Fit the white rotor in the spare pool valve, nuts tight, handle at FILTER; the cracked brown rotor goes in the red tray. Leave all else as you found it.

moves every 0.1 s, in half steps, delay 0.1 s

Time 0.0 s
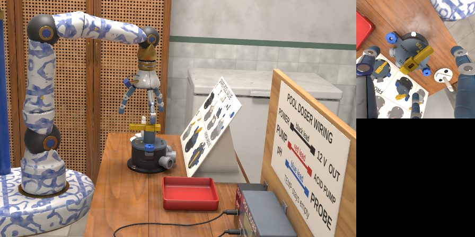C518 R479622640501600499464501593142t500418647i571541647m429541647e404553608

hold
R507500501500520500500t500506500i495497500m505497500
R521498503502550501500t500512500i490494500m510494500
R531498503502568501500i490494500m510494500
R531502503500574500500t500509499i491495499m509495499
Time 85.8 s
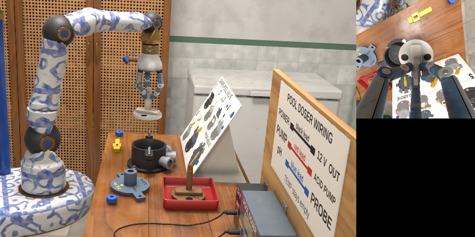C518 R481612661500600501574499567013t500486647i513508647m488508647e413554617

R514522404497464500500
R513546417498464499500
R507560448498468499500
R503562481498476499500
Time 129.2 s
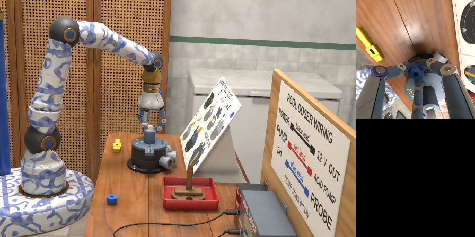C518 R483645661499600500558500419024t500481645i520503645m487516645e417555620

R500498500498604499500i474502489m511478490
R500498497500598500500i474504489m510475489
R500498497500562500500i473506489m509473489
R498496499500522500500t501514493i473508489m507471489
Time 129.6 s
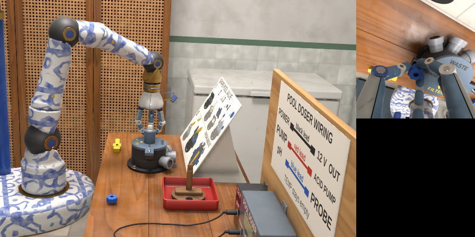C518 R483645661500600500491500400023t500481645i519500645m489518645e417555621

Rt501514493i473509489m507470489
hold
Rt501511495i479505492m507478492
Rt500504498i494500498m503494498
Rt500499500i501500500m499500500
Rt500499500i501501500m498500500
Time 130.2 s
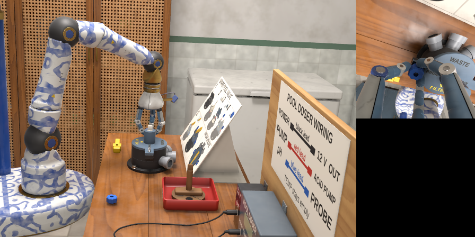C518 R483645661500600500487500401025t500480645i520499645m490519645e417555621

R500498497t500498500i501503500m497500500
Rt500498500i501503500m497500500
Rt500496500i504506501m494501501
Rt500494500i504510501m492498501
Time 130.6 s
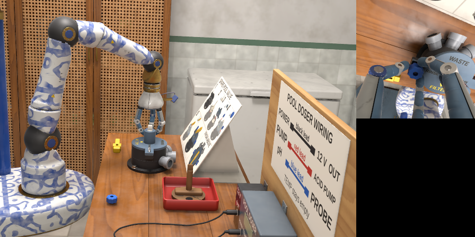C518 R483645661500600500486500401030t500477646i522501645m487519645e416555621

Ri502512501m492496501
Rt500498501m494496501
Ri499505501m496497501
hold
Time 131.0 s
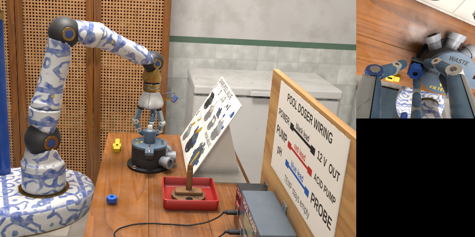C518 R483645660500600500486500401039t500472646i525513646m478515646e416555621

hold
hold
R500470500
R498440499t500498500i501502500m498500500
R497418495500490500500i501501500
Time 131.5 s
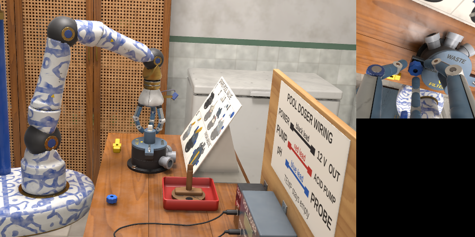C518 R483640660500600500486500401039t500473647i524514647m477514647e416555621

R497410485500480500500
R489422454500476500500
R481444423499474502500
R477474404499474502500
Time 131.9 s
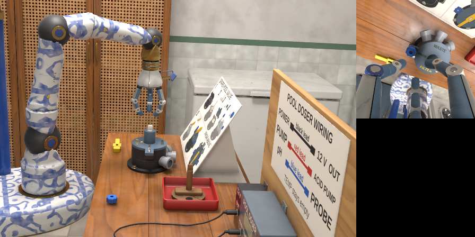C518 R481623654501600501501501400042t500471647i525514647m475514647e410554615

R477500398499474502500
R476518395500472500500
R476526395500472500500
R475532397499474502500
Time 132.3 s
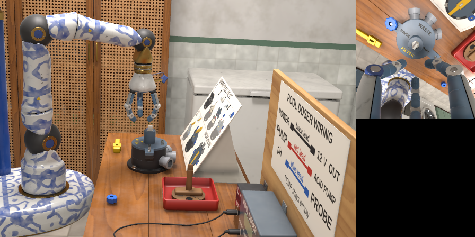C518 R476624631501600501521501402042t500471647i525514647m475514647e400553605

R477538398499474502500
R477542401499474502500
R477544401498474499500
R477546404498474499500e477508475
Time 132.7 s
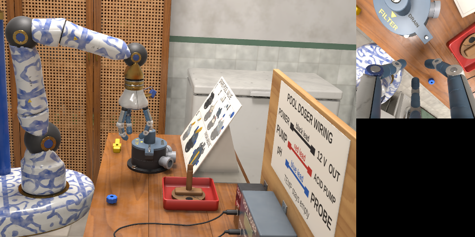C518 R471632609500600501540501408042t500471647i525514647m475514647e392554598

R478548405497474500500e484506479
R478550405497474500500
R478552405498474499500
R479554408498474499500
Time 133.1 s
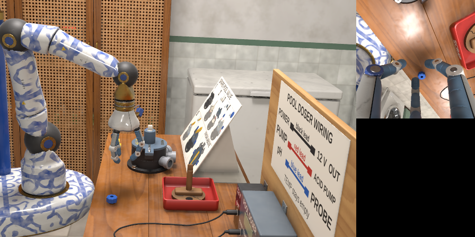C518 R466643588500600501558501418042t500471647i525514647m475514647e388555594

R480554409497476500500
R484550423497478500500
R487544441497482500500
R492526467497490500500
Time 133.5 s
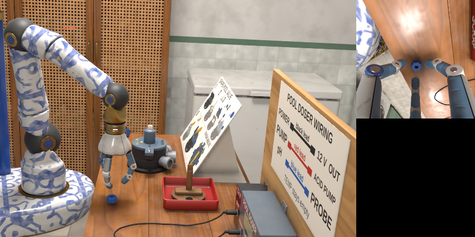C518 R462654570500600501571501430042t500471647i525514647m475514647e392555594

R498508487
R500500497498500499500
R501500498498500499500
hold
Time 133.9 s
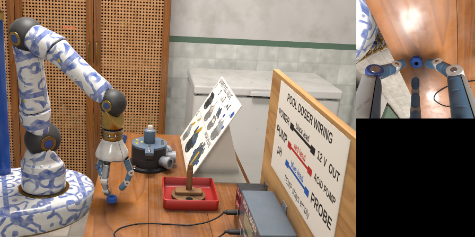C518 R461656568500600500573500432042t500471647i525514647m475514647e395554595

R502506501
R503534500
R504558498
R504542498
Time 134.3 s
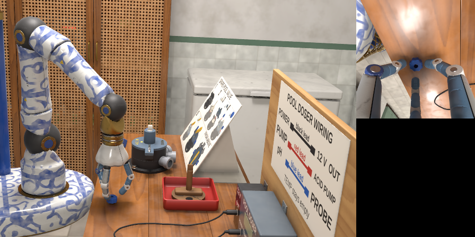C518 R461661567500600500573500432042t500471647i525515647m475514647e399554597

R501514498
hold
Rt500503500i497498500m503499500
Rt500505500i495497500m505498500
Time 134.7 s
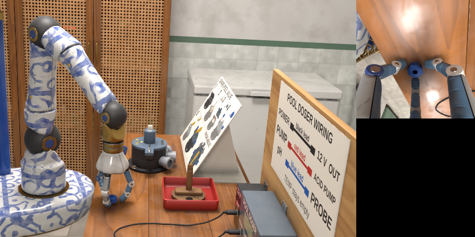C518 R461665567500600500573500432042t500471647i525515647m475514647e407554603

Rt500505500
Rt500505500i495497500m505497500
Rt500505500i495497500m505497500
Rt500505500i495497500m505497500
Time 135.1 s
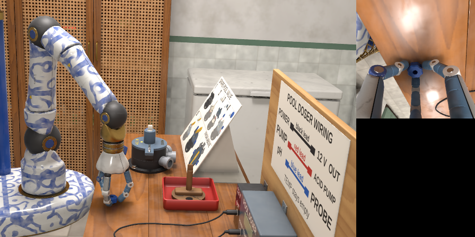C518 R461665567500600500573500432030t500477647i520511647m480512647e407554603

Rt500503500i499500500m505497500
Rt500504499i495497498m504497498
Rt500509496i489493494m510494494
Rt500510495i487492493m512493493
Rt500510495
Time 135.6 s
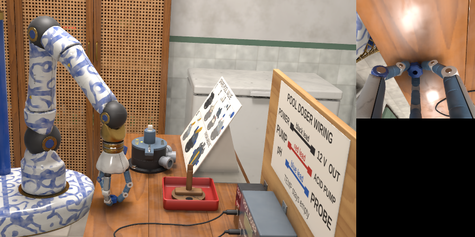C518 R461665567500600500573500432026t500478647i518511647m482510647e407554603

hold
hold
R500488500
R500474503500494500500e456502462
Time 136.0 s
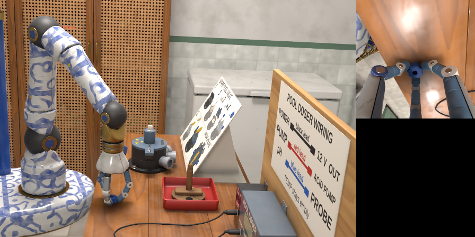C518 R461665567500600500573500432025t500479646i517510646m483510646e407554603

R504464514500464500500e442506448
R513456527500430500500
R519454540500410500500t500511495i487492493m512492493
R519458548500402500500t500512495i485491493m514491493
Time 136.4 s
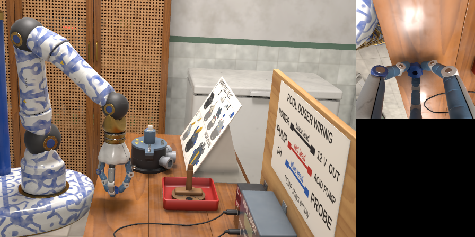C518 R463658570500600500589500454025t500479646i517510646m483510646e396555593

R524460552502400501500t500513494i484490491m515490491e484514454
R525462553502402501500m515490492
R525466553503402500500
R524466555503402500500
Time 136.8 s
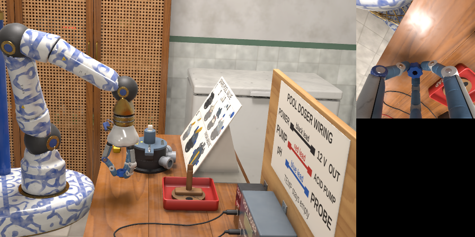C518 R468648581500600499596500527024t500479646i517510646m483510646e391558583

R526466556503400500500e522512459
R526468556500402500500e532514459
R526470556500400500500
R526472556503400500500
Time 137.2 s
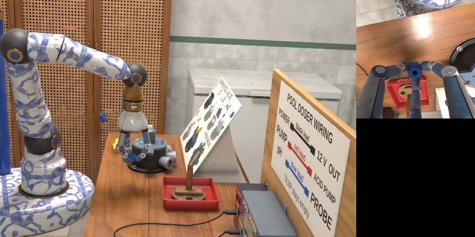C518 R473641594500600499552500586024t500479646i517510646m483510646e396560575

R527474557503402500500
R526476559503402500500e559516474
R527482560503400500500e566518475
R529488559501402498500e571520482
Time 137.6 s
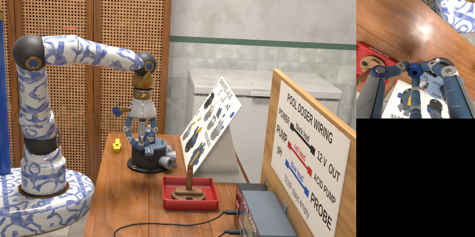C518 R479635607500600500478500598024t500479646i517510646m483510646e408563569

R525504553501408498500e570524483
R519518543501420498500e561526484
R509524523501452498500
R502524507
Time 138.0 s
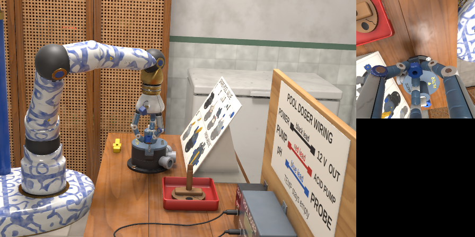C518 R484636618500600500421500561024t500479646i517510646m483510646e423568566

R500514500500498500500t500512495i487491493m512491494
Rt500510496i489492495m510493495
hold
hold
